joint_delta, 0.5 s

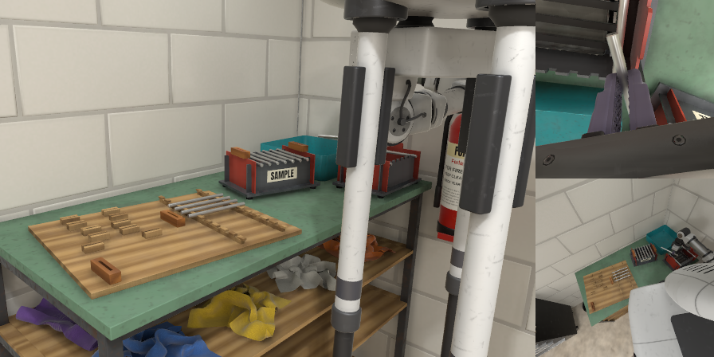R joints 90 96 -78 112 100 -99 -17, 614 -245 170, 0 0 -100, -66 75 0, 9. Torso joints 686. Base. Camera -523 687 413, 85 -46 -26, -47 -88 2

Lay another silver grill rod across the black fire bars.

R557482459341445514455491 T501 B500500500
